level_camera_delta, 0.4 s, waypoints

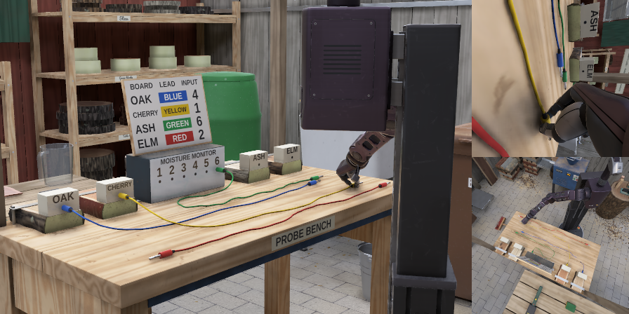R 363 467 1990, 45 74 49, -74 0 68, 0, tips 12 31 104, 13 51 106, 6 36 54, -8 33 50, -18 34 44. Base. Camera 478, 0 19 98, 100 0 0

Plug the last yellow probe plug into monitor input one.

R494487498500498499500t503519492i504478491m500502498r500502497l500500500 B500500500
